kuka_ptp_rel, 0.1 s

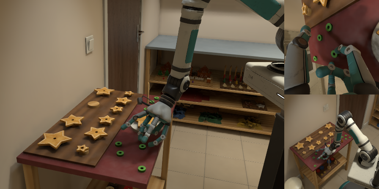R joints 23 49 125 -65 -38 -136, 536 -51 33, 54 38 -75, -84 13 -53, 78, tips 0 -93 146, 26 -8 147, -12 -17 93, -16 21 147, -86 -28 147. Torso joints 793. Base. Camera 684 790 566, -14 -91 -38, -99 14 4

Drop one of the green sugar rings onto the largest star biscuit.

PTP_REL {A1 -0.29, A2 0.58, A3 -0.37, A4 0.54, A5 -0.07, A6 -0.33}
GRIP(77.8)
